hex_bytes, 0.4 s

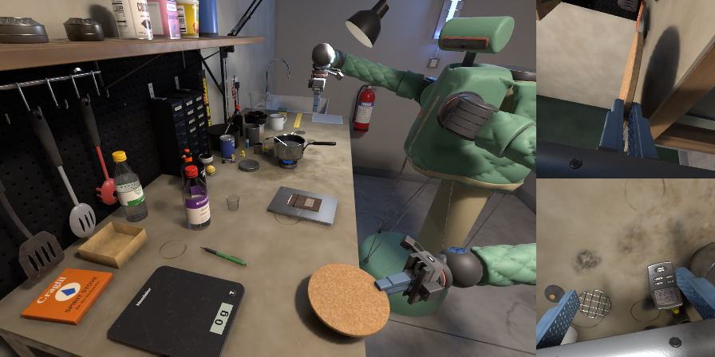R 226 287 1162, 0 100 0, -25 0 -97, 110. L 247 462 345, -96 0 -27, 0 100 0, 7. Camera 506, 1 50 86, 100 -2 0

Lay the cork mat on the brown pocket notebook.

8008018008008008000008BE7AA7FE7DF8D4821FF5
